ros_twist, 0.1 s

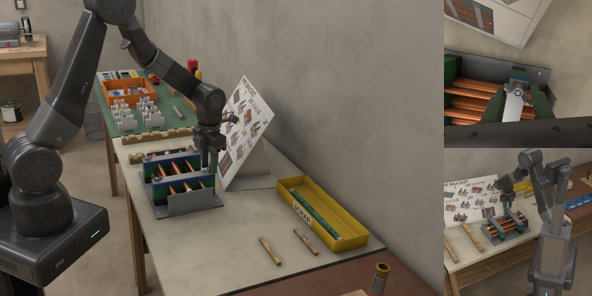R 357 384 106, 0 0 -100, 89 -46 0, 37. Base. Camera 851 -603 724, -37 81 -45, 91 42 2

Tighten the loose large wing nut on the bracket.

twist: {linear: {x: 0.000, y: 0.000, z: 0.000}, angular: {x: 0.00, y: 0.00, z: 0.00}}
gripper: {position: 0.007}
cmd_vel: {linear: {x: 0.000, y: 0.000}, angular: {z: 0.00}}
